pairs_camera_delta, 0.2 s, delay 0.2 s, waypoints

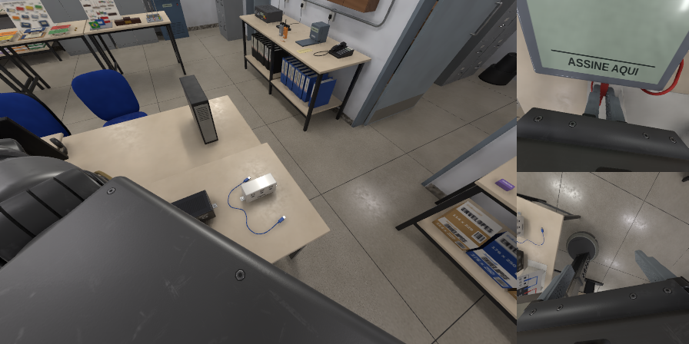R 538 102 113, 0 58 81, 88 39 -28, 110. L -609 376 677, 4 67 74, 93 -30 22, 12. Base. Head 29 54. Camera 828, 0 -58 -81

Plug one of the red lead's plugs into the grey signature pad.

R: position x=+0 y=+0 z=+0 | L: position x=-4 y=+1 z=+1 rotation rx=+0.7 ry=-2.6 rz=-2.9 grip=-12 | base forward=+0 left=+0 turn_left=+0.0
